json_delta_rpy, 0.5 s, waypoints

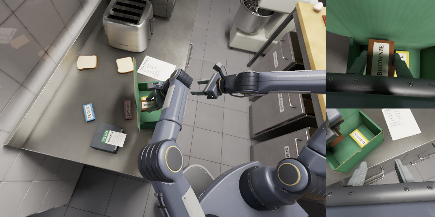R 546 -200 188, 63 24 -74, 36 -93 0, 58. L 626 14 122, 27 47 -84, 86 -51 0, 54. Base. Camera 360 193 783, 29 -30 -91, -60 -80 7

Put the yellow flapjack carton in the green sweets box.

{"right": {"position": {"x": 0.2, "y": -0.2, "z": 0.2}}, "left": {"position": {"x": 0.7, "y": -2.3, "z": -60.9}, "grip": 0.47}, "base": {"forward": 0.0, "left": -0.2, "turn_left": 0.0}}
